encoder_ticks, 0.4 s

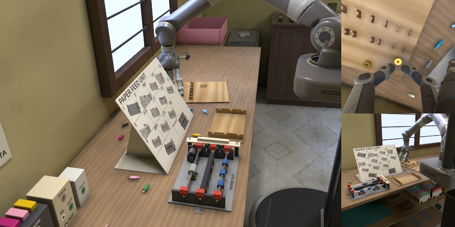R joints 26 58 35 77 -55 65 -123, 717 -57 72, 0 0 -100, -53 85 0, 15, tips 0 -21 176, 30 125 157, 0 18 178, -30 125 157. Torso joints 782. Base. Camera 146 1275 686, 35 -81 -46, -93 -37 -6
2347,2712,2451,2928,1427,2791,654,15,0,-21,176,30,125,157,0,18,178,-30,125,157,782,0,0,2048

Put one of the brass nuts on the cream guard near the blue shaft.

2343,2735,2441,2928,1424,2761,669,34,0,-30,176,30,125,157,0,27,178,-30,125,157,782,0,0,2048
